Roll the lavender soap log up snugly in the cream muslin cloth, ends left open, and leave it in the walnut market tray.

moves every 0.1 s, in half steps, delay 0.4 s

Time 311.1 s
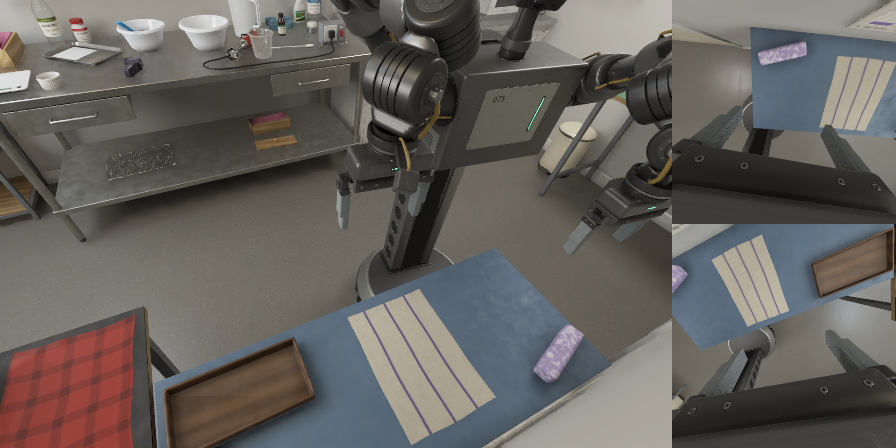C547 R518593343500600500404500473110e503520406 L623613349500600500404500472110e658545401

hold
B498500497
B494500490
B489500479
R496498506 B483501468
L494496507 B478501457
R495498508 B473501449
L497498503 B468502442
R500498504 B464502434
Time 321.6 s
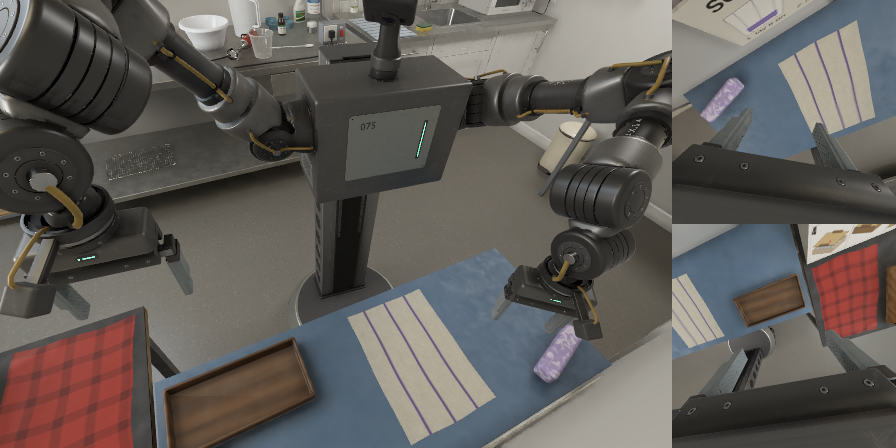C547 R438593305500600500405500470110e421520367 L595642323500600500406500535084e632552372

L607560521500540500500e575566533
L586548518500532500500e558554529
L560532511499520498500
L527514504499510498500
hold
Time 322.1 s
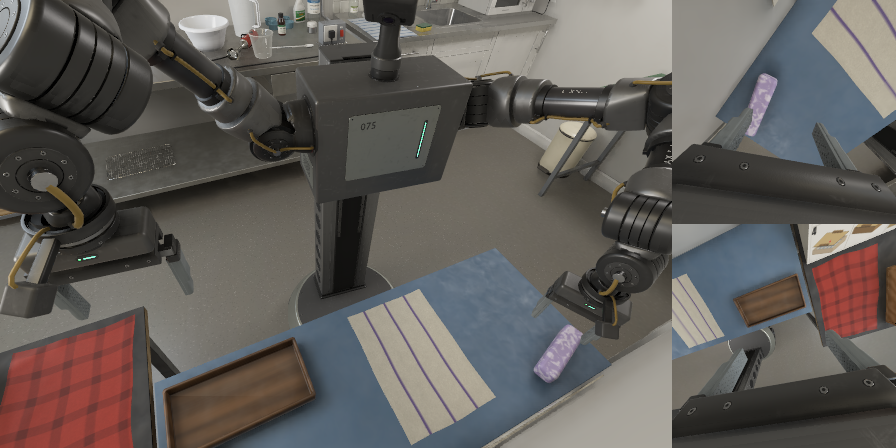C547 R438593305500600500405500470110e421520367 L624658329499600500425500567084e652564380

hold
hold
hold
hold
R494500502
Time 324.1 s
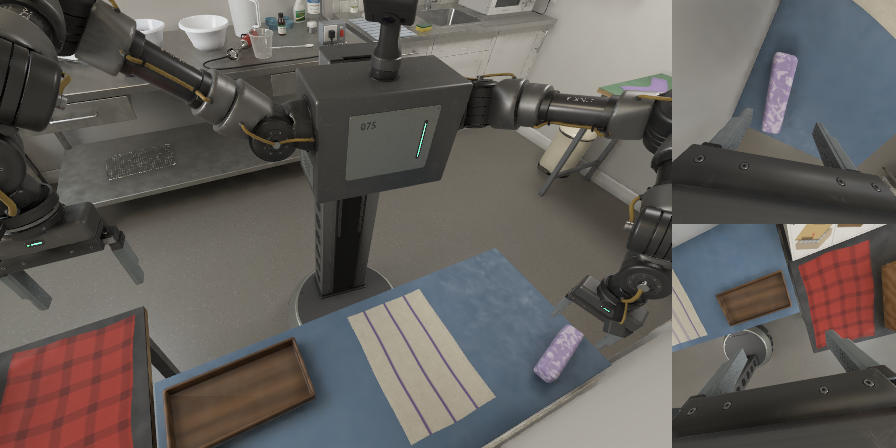C547 R412606315510599490406506465110e393537385 L635664332500600500435500576084e656568383

R541606508494474483500e455612494
R569610501497474480500e463622476
R600614498498472479500e478626453
R625610497502470478500e492624435
R647600497504468477500e510620415
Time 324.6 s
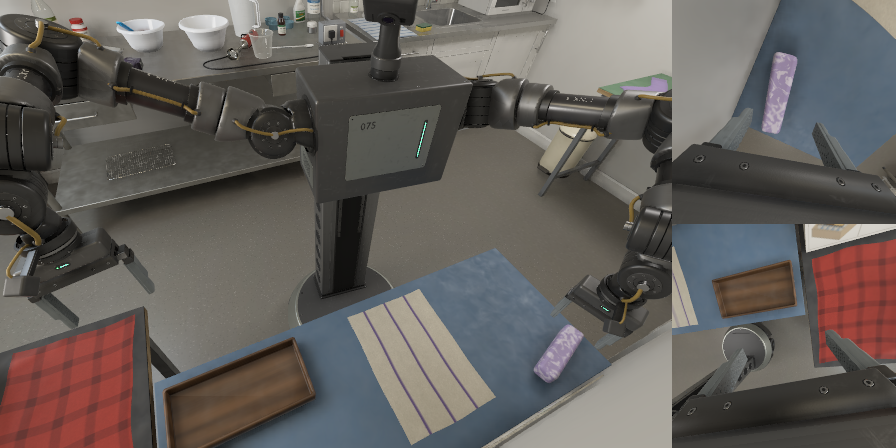C547 R412630320525596487415515449110e379562389 L635664332500600500435500576084e656568383

R660584503505466479500e527610404
R667570511504464483500e543594395
R667556517504464488500e559574392
R665540522501460491500e574556386
R656530532498458494500e585542388
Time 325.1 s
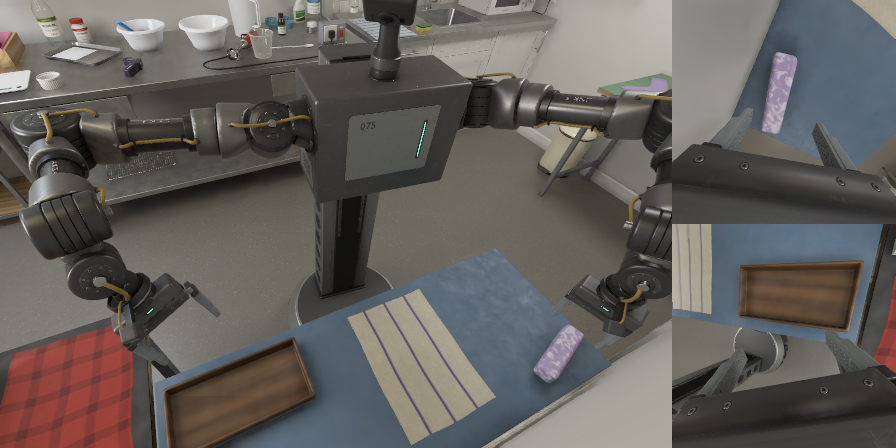C547 R442658320545589497436530429110e379593371 L635664331500600500435500576084e656568383

R644520541495456498500e592522394
R629514545493456503500e602502397
R610510546490458506500e603486407
R590508545488460509500e607472416
R574508542485460512500e607464427
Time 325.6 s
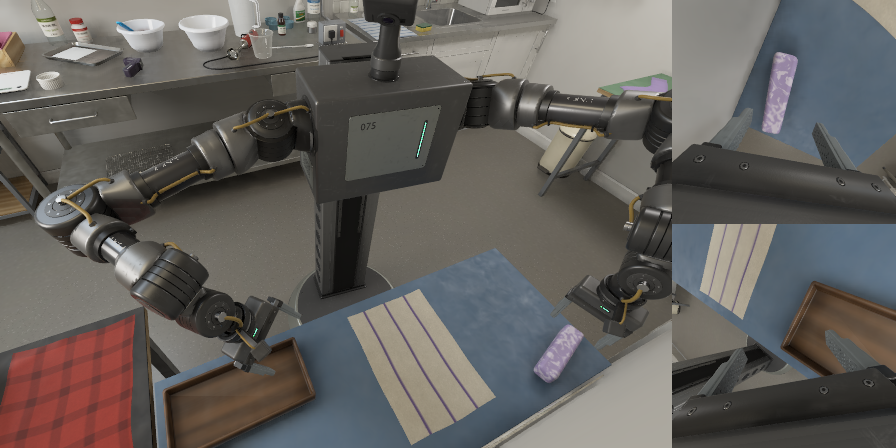C547 R484670326550585516468536412110e399607342 L635664331500600500435500576084e656568383

R557506536484462515500e607454438
R540506532482464515500e606444446
R526506524481466518500e600438459 Le500500500
R515506516481470518500e593438469
R505504509481474518500e584442478
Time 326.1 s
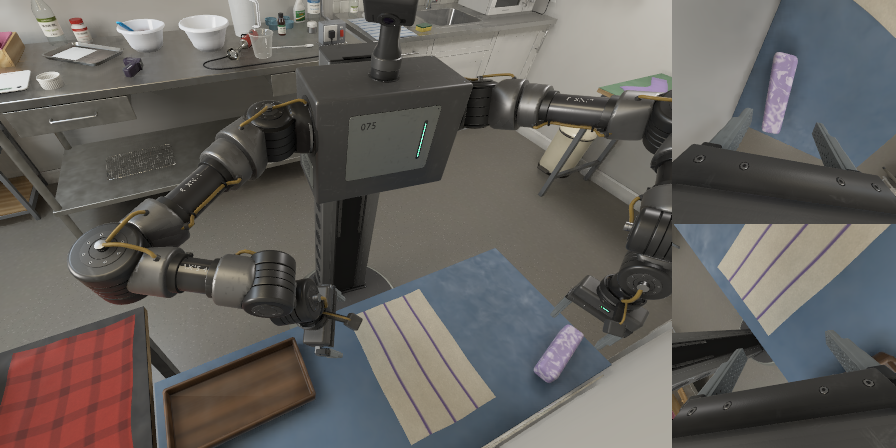C547 R509673337536590524501525403110e427600321 L635664331500600500435500576084e656568383

R499502503482478515500e579442489
R493502498482480515500e573444494
R492500495484482515500e563448497
R489500494486484514500e554458501
R490496491487488511500e544464502
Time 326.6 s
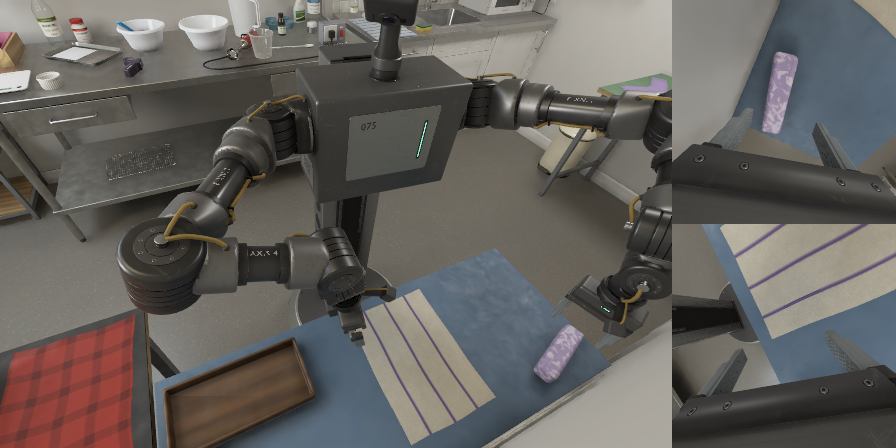C547 R514674342516598515525511404110e450585314 L635665331500600500435500576084e656568383

R490496491490490508500e534470506
R491498493492494507500e527478504
R494500496495496504500e516486502
hold
hold
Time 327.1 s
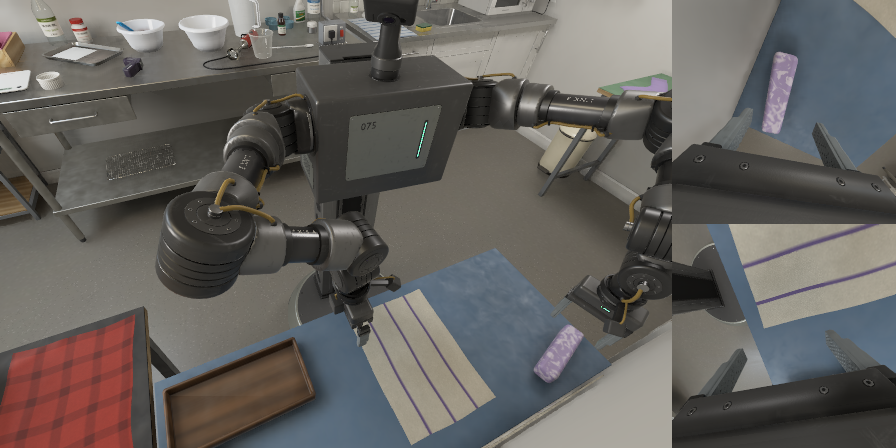C547 R511674340503600503537502407110e463574314 L635664331500600500435500576084e656568383

R500500500
hold
hold
L502516495500500500494
L504536488
L504564481e499558481
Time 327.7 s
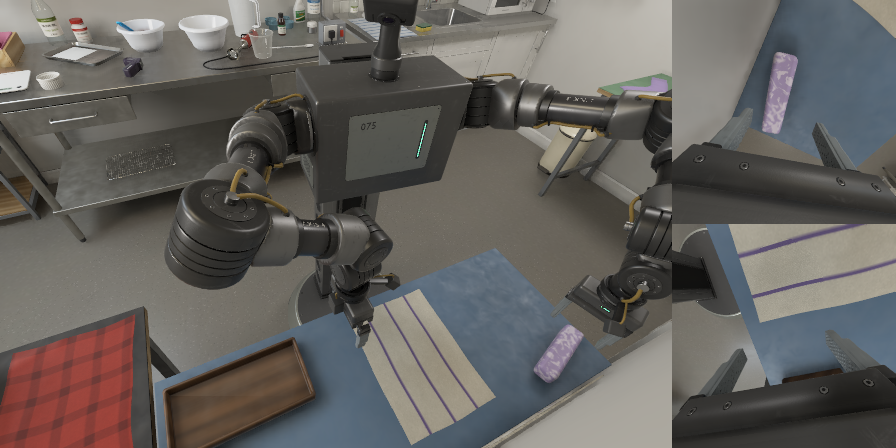C547 R510674339500600500540500408110e465572315 L635664331500600500435500576084e656568383

L504582477e495570476
L505588485500498500500e494570479
L503578492e494556485
L500560500e494542490
L500540500
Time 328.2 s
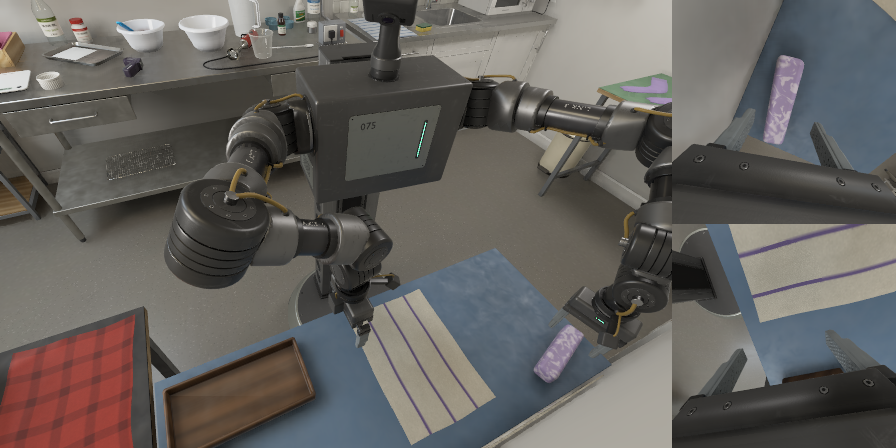C547 R510674339501600500540500408110e465572315 L636676328500600500435500576078e655578379

L500518500
hold
hold
L500498500500500500460
L500500500500500500460
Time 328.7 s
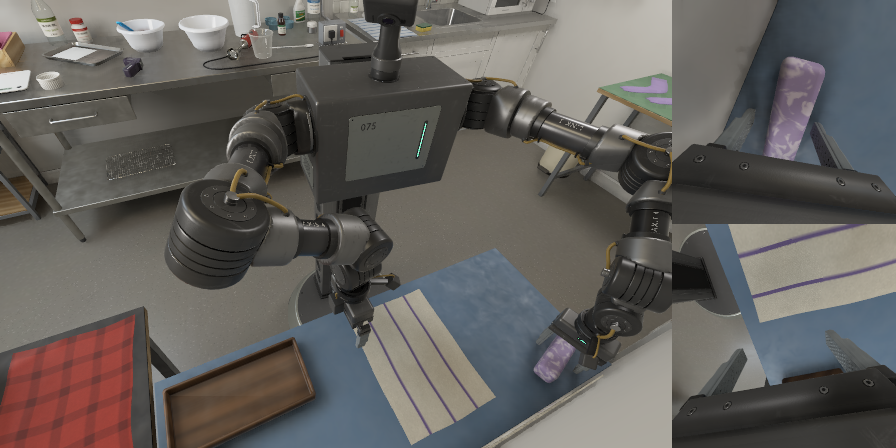C547 R510674339501600500540500408110e465572315 L636690327500600500434500575078e653588376

L500500500500500500460
L500500500500500500460
L500498500500500500460
L500498500500500500490
L500498500500500500490
L500498500500500500490
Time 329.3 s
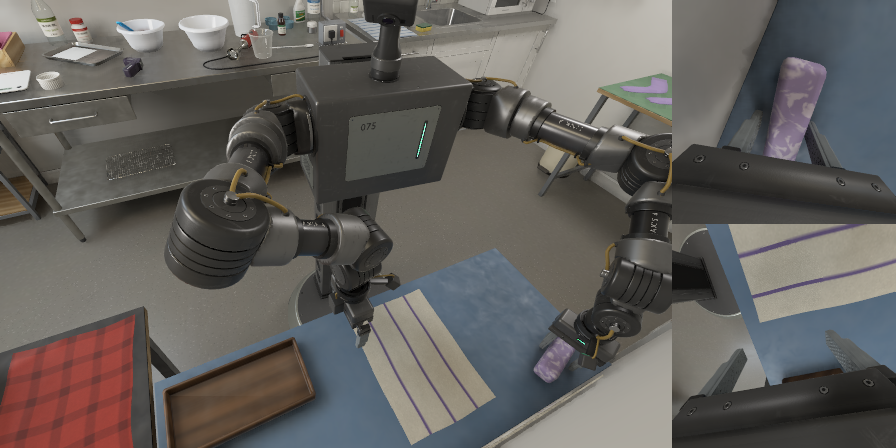C547 R510674339500600500540500408110e465572315 L636690327500600500434500575045e653588376

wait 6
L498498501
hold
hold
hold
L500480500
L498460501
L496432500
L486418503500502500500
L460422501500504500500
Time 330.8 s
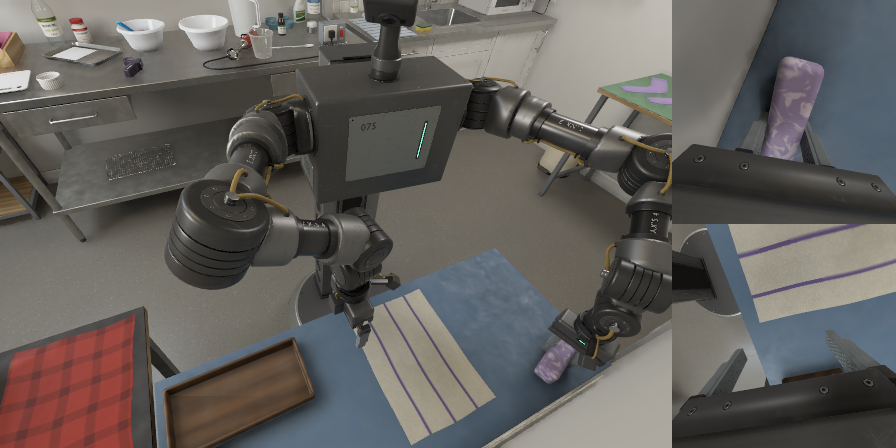C547 R511674339500600500540500408110e465572315 L636689327500600500434500575042e654587376

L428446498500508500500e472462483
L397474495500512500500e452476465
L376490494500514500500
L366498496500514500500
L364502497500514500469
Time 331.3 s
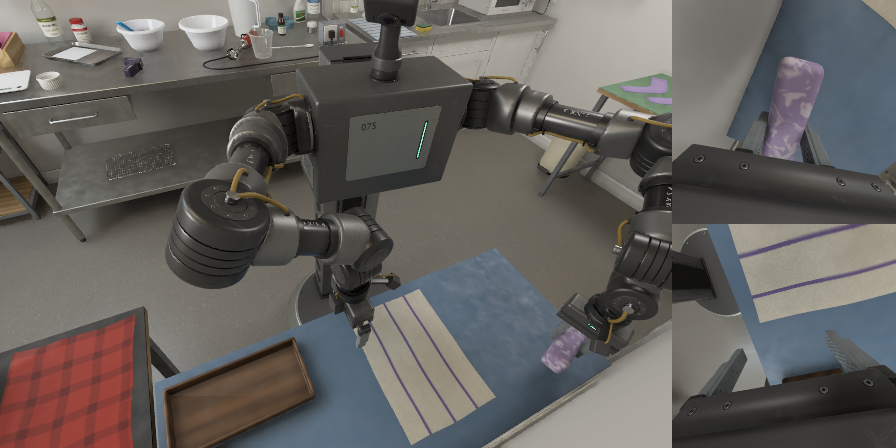C547 R511674339500600500540500408110e465572315 L628672327500600500436500577042e652576377

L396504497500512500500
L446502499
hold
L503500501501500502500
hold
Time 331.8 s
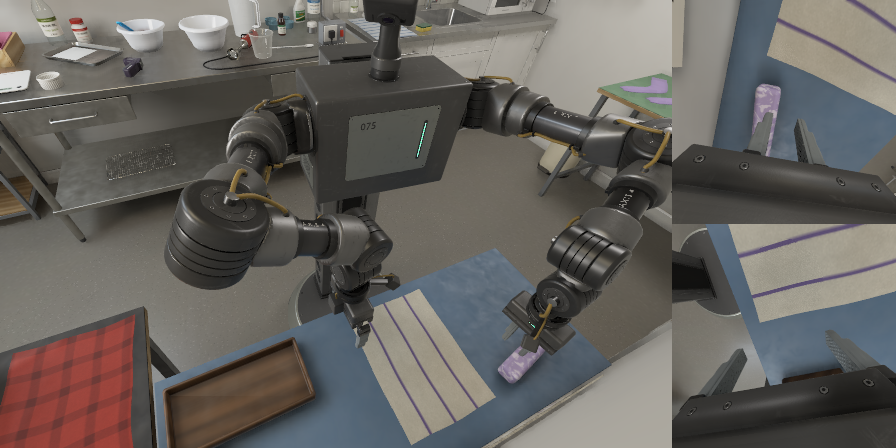C547 R510674339501600500540500408110e465572315 L596671325501600500446501584017e635576365

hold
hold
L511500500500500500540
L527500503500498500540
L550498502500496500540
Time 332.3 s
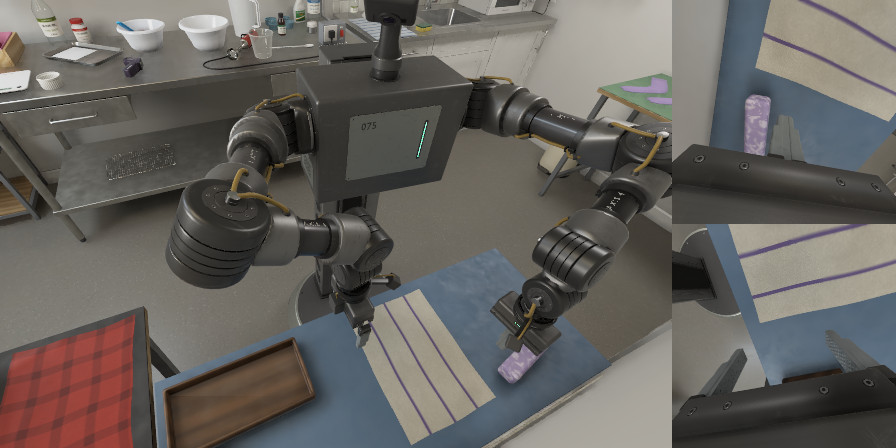C547 R511674339500600500540500408110e465572315 L594672325500600500447500585000e634576364

L567496502500494500540
L576496503500492500540
L574498504500494500540
L559500503500494500532
L537500503
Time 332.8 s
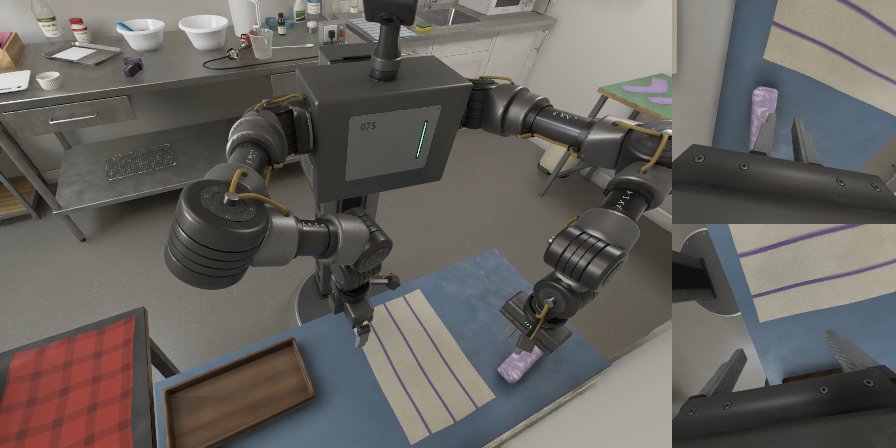C547 R510674339501600500540500408110e465572315 L603671326500600500445500583038e640576368

L518500502
L504498500
hold
hold
hold
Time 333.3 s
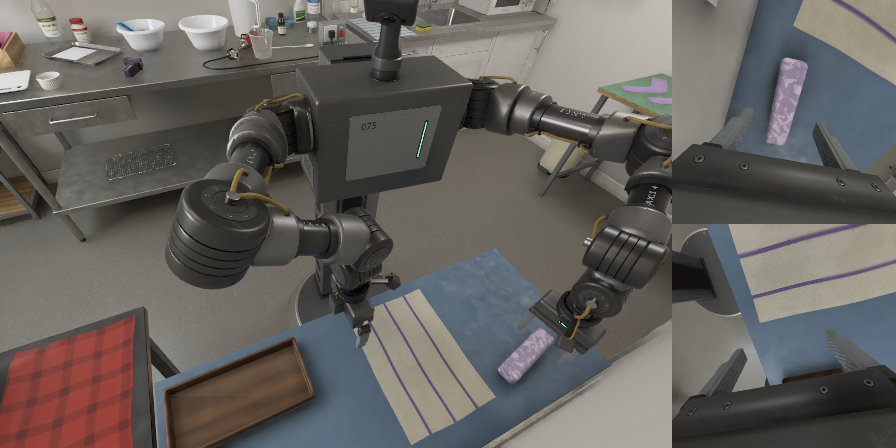C547 R511674339500600500540500408110e465572315 L616671326500600500441500581084e647577373

hold
hold
L500502500
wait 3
L497528497500500500494e493512492
L494556496
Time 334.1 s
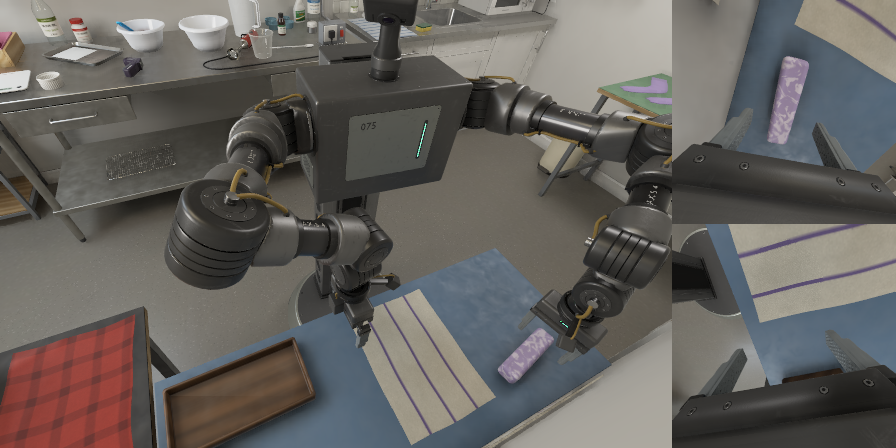C547 R510674339501600500540500408110e465572315 L616671326500600500441500581084e647577373

L495574498
L499574498
L500560500
L500540500
L500518500
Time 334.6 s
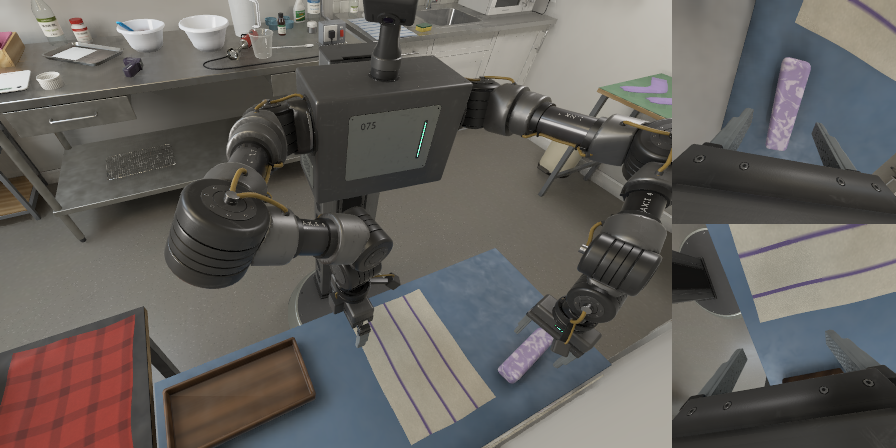C547 R510674339501600500540500408110e465572315 L616679326500600500441500581078e646582371

hold
hold
L500500500500498500460
L500500500500498500460
L500500500500500500460
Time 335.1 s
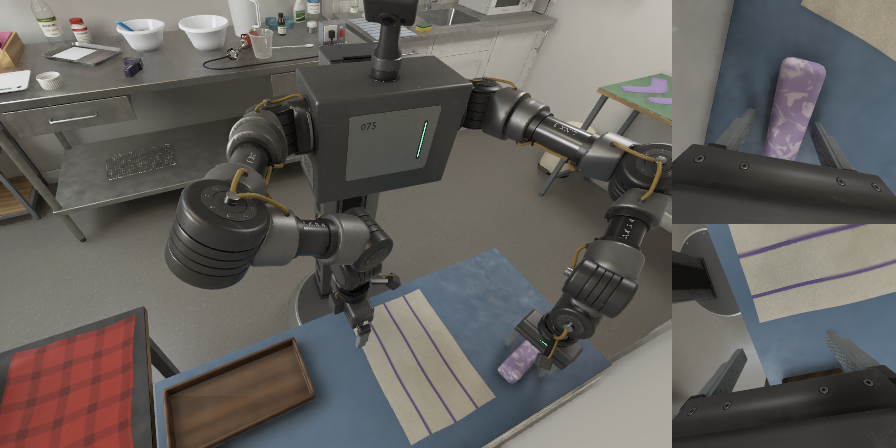C547 R510674339501600500540500408110e465572315 L616690326500600500441500581078e645589369

L500498500500500500460
L500498500500500500460
L500500500500500500460
L500500500500500500490
L500500500500500500490
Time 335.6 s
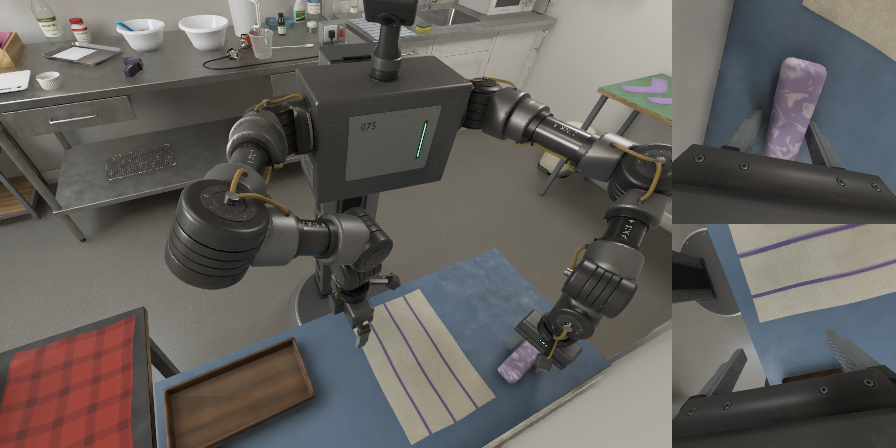C547 R510674339500600500540500408110e465572315 L616690326500600500441500581046e645589369

L500500500500500500490
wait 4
L500484500
L498466501
L496438500e502454506
L490420502500502500500e498444505
L468422500500504500500e487446499
L442444499500506500500e469462486
L411470496500510500500
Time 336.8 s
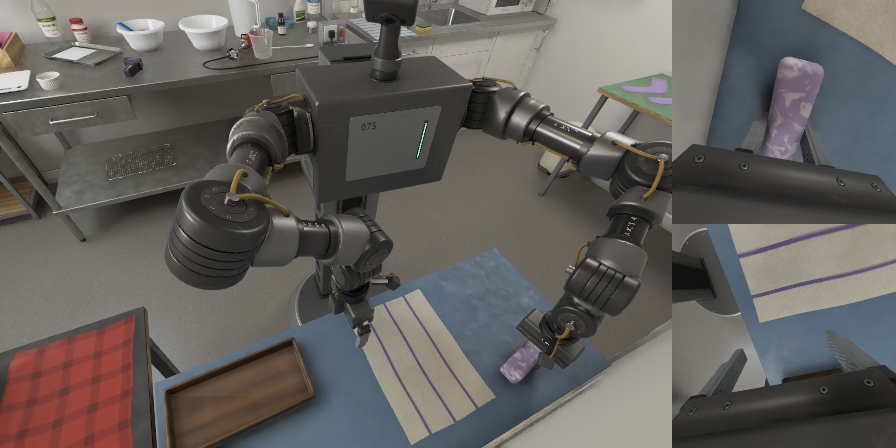C547 R511674339500600500540500408110e465572315 L616686326500600500441500581042e645585370

L387488496500512500500
L372498496502512499500
L367498495500514500500
L372498496500514500500e401502461
L373500498500514500500e399504466
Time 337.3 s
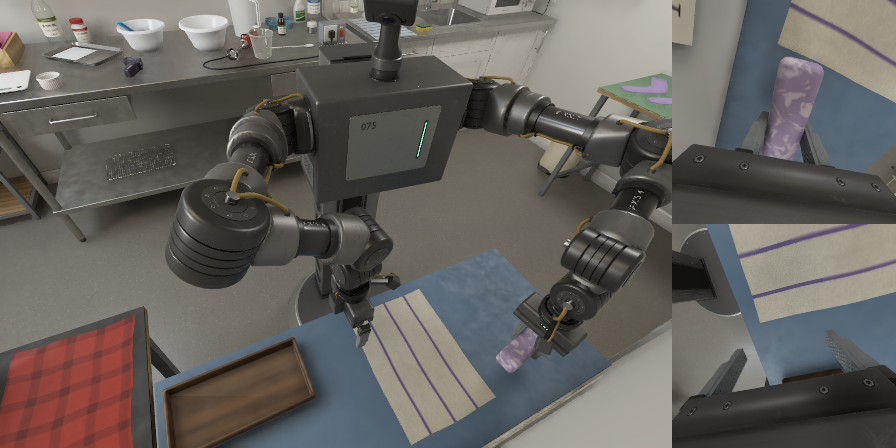C547 R511674339500600500540500408110e465572315 L601672325500600500445500584042e636577365

L373504498500512500500e392506471
L383510498498512501500e401512478
L422524498e430518486
L465536498
L496528500501502502500
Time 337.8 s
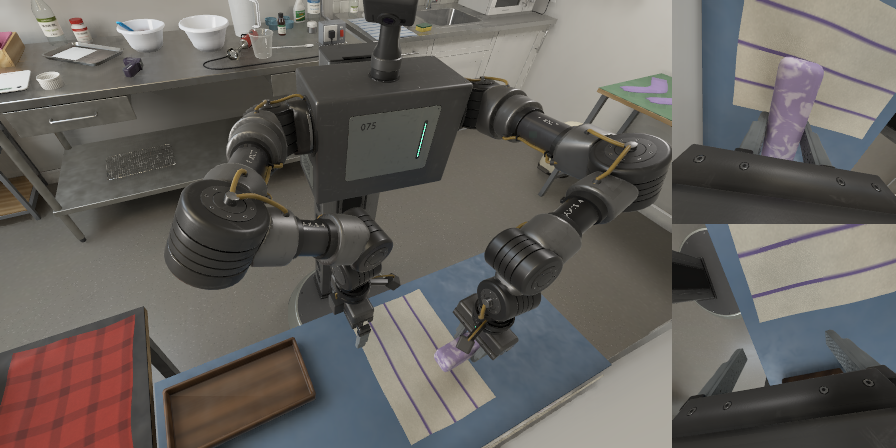C547 R511674339500600500540500408110e465572315 L568672324501600501456500590042e610578355

hold
L503498501500500500500
hold
L498498501
L500506500
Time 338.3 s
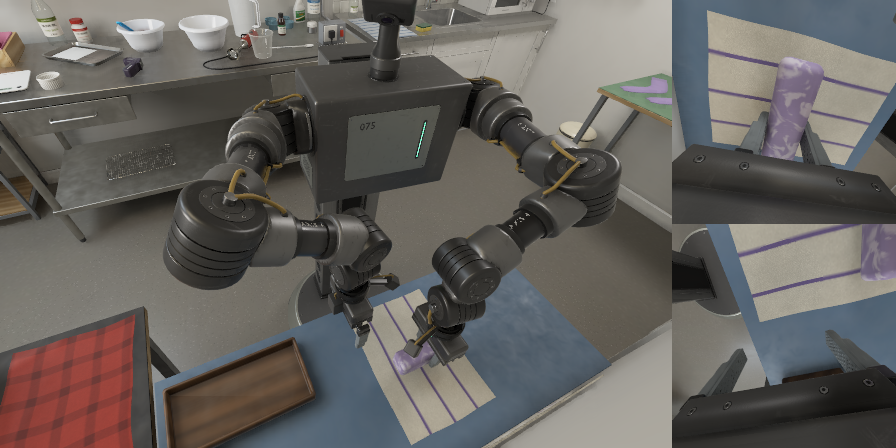C547 R511674339500600500540500408110e465572315 L554679323500600500461500592042e601583353

L499520503
L497536503
L495546504
L496542501
L499530503
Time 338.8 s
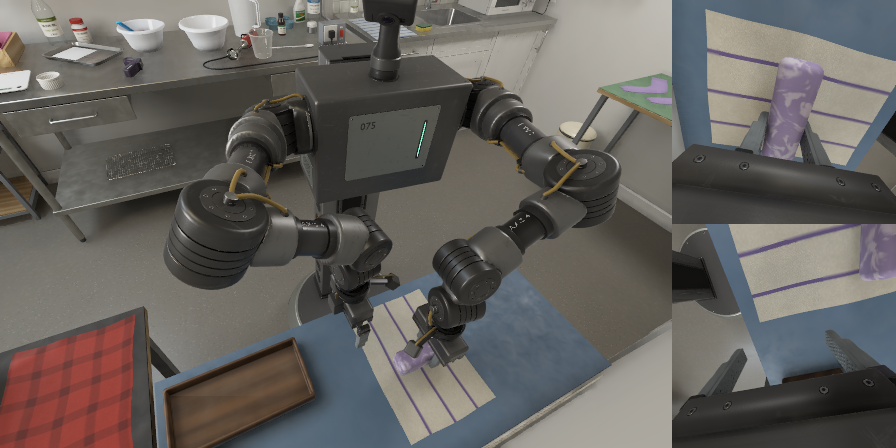C547 R510674339501600500540500408110e465572315 L554680323500600500460500592042e600584353

L501518502498500501518
hold
L500500500500500500500
hold
hold
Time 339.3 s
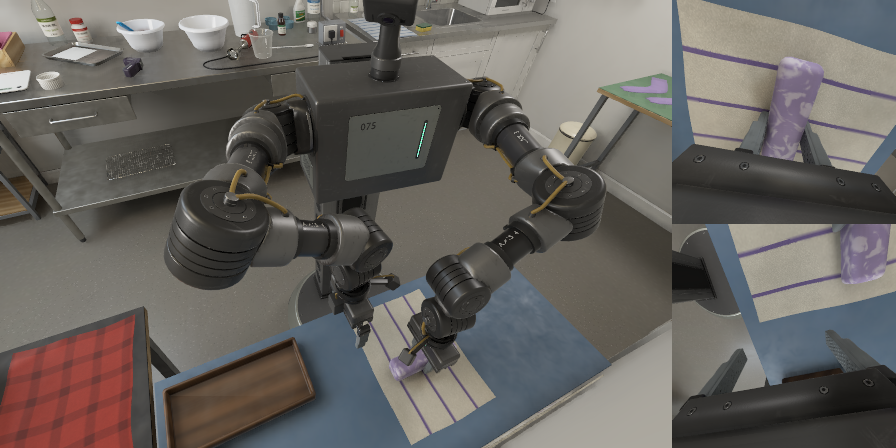C547 R510674339501600500540500408110e465572315 L553690324500600500460500592042e599592352

hold
hold
hold
R503500503500500500460 L500484500
R506502504500500500460 L501466502
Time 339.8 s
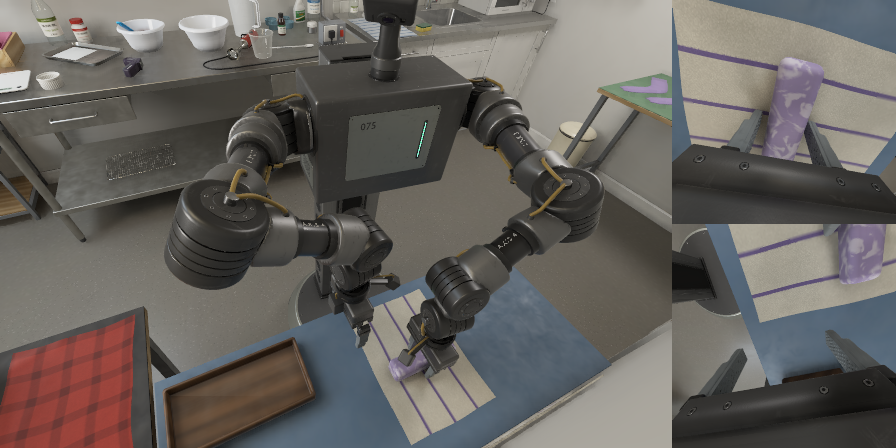C547 R510674339501600500540500408110e465572315 L553690324500600500460500592060e599592352

R510506509500500500460 L502448510
R514508514500500500460 L503440525
R522512519500500500460 L506452554e531458507
R526514524500500500460 L509474584
R529516525500500500466 L513494606
R528514523 L515502612502500499468
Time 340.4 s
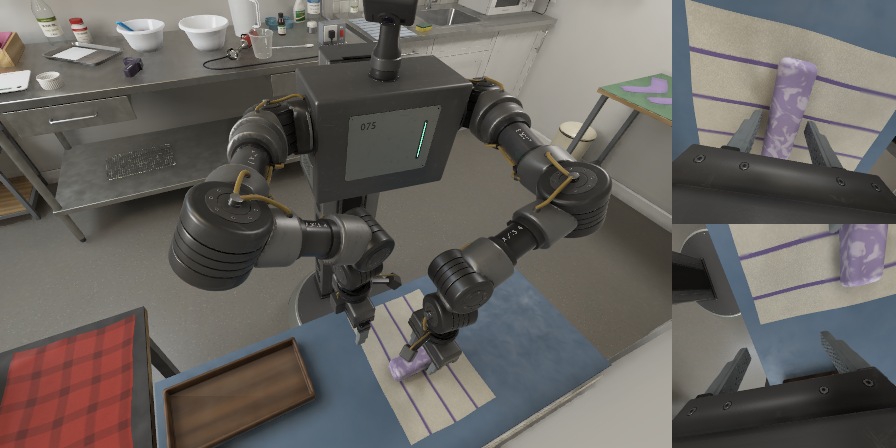C547 R512675340500600500540500408083e468573314 L553682325500600500460500592060e602585353

R525512520 L513510613
R517510517 L510514605e509510501
R511508511 L507514585
R507504506 L505508558
R503502503 L503504529
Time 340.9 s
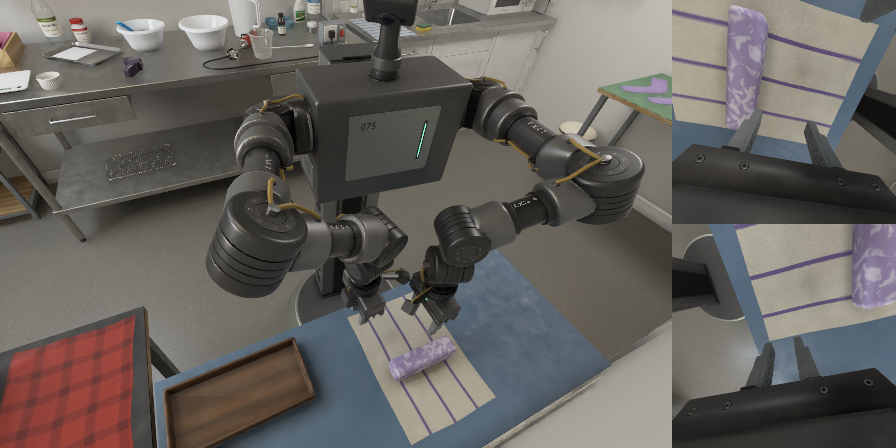C547 R519679346500600500540500408028e479577315 L556678348500600500460500592060e611583355

L502502510
hold
L500500500500500500500
hold
R498506501 L498504501
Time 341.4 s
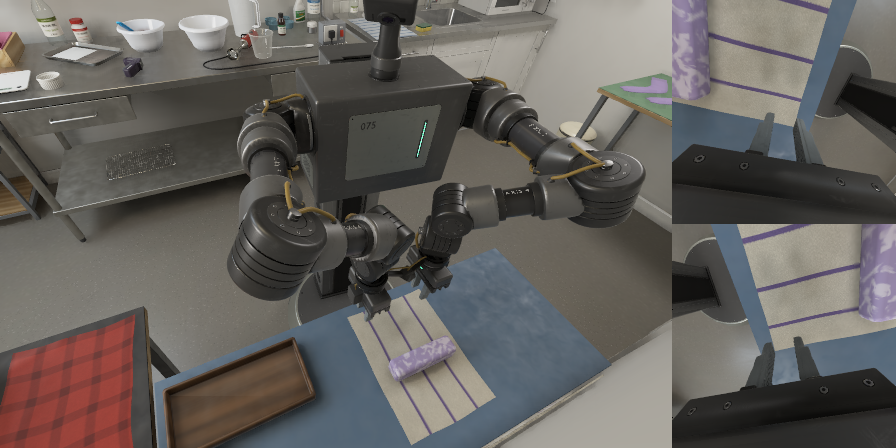C547 R521680348500600500540500408028e482578315 L557680364500600500460500592028e611585354

R497516503 L499514503
R495530504 L497530503
R494544507 L495546504
R496548506 L496548506
R498542505 L498542505
R499528503e509522501 L499528503
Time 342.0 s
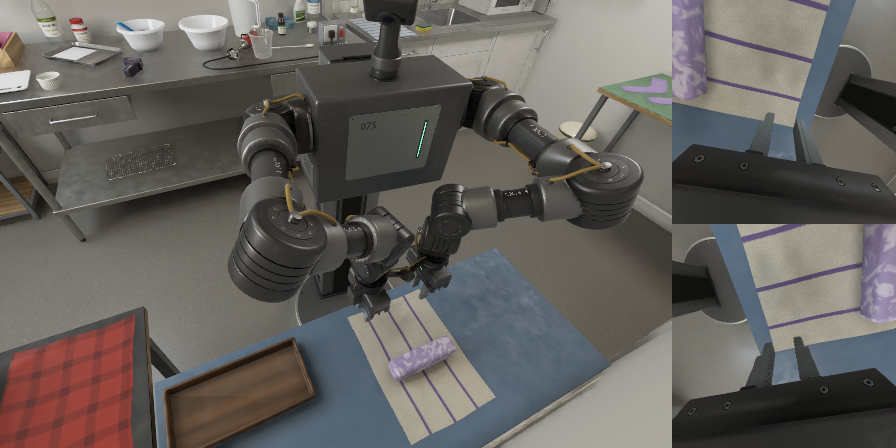C547 R521682349500600500540500408028e482581314 L557682365500600500460500592028e610588354

R499518503 L500518500
R498510501 L500510500
hold
R500510500501500502490 L500510500500500500490
R500510500500500500490 L500510500500500500490
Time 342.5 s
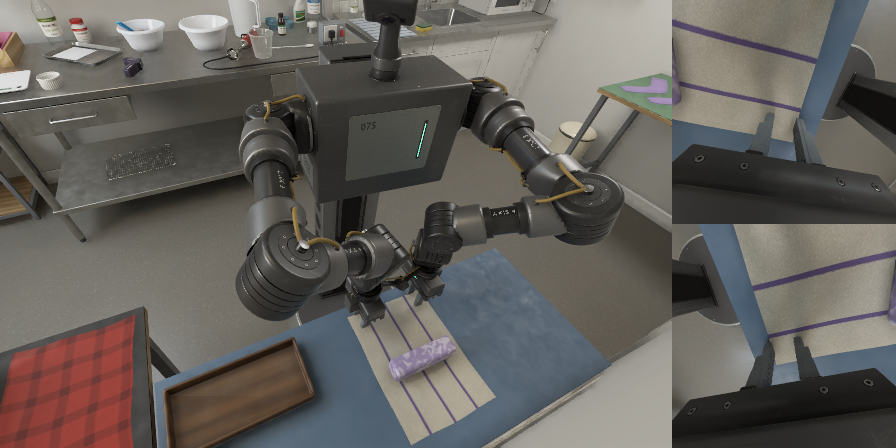C547 R520692350500600500540500408028e484589314 L557692365500600500460500592028e609595354

R500510500500500500490 L500510500500500500490
R499510498500500500491 L501510497500500500491
R499510498500500500491 L501510497500500500491
R499510498500500500493 L501510497500500500495
hold
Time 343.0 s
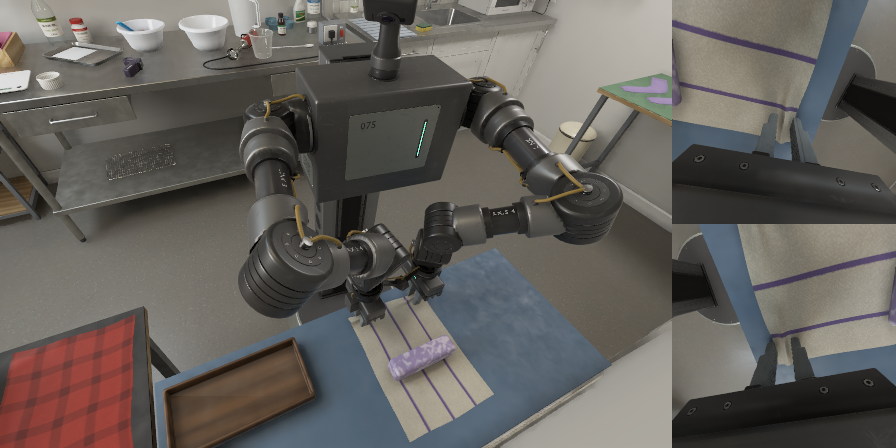C547 R520692350500600500540500408018e484589314 L556692366500600500460500592018e609596354

L502510499
hold
hold
hold
hold
hold
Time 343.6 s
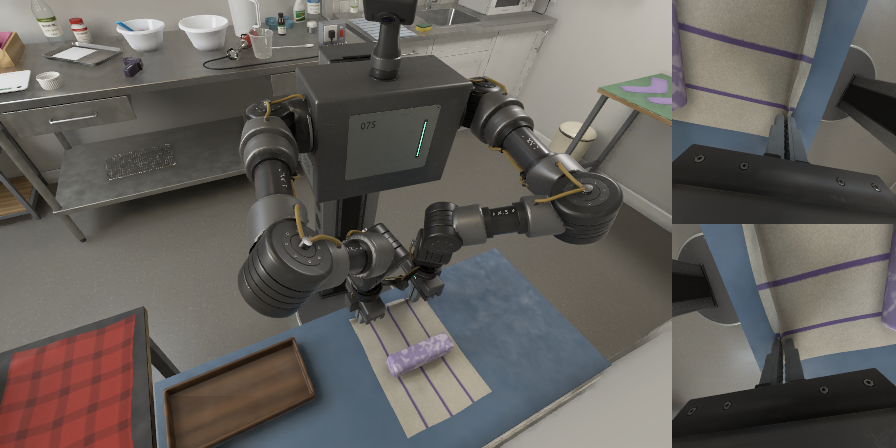C547 R520692350500600500540500408005e484589314 L556692366500600500461500592003e609596354

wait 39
R500500494 L502500495
R502488489 L505488492
R505464481500500500495 L509464484
R508442476 L512444476
R515432466 L517434466e521436509
R521432453 L521432453e524432512
R526436439 L526434439
R528444429 L529444431
